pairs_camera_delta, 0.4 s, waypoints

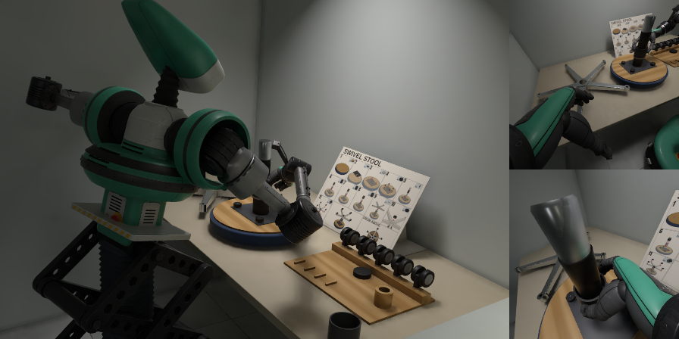R 30 57 1876, -72 52 46, 38 -26 89, 61, tips 16 9 124, 24 84 126, 6 85 126, -10 43 56, -22 42 51. L -448 -79 2013, 19 97 -14, -86 10 -50, 96, tips 15 12 123, 21 -106 124, 4 -106 125, -12 -107 122, -28 -104 102. Base. Camera 761, 5 -96 -29

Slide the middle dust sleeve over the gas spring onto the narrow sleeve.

R: position x=-1 y=+9 z=+2 rotation rx=+0.0 ry=+0.0 rz=+0.0 grip=-15 thumb thumb_x=+1 thumb_y=+23 thumb_z=-3 index index_x=-1 index_y=-11 index_z=-1 middle middle_x=+0 middle_y=-12 middle_z=-2 ring ring_x=+0 ring_y=+0 ring_z=+0 little little_x=+1 little_y=-1 little_z=+1
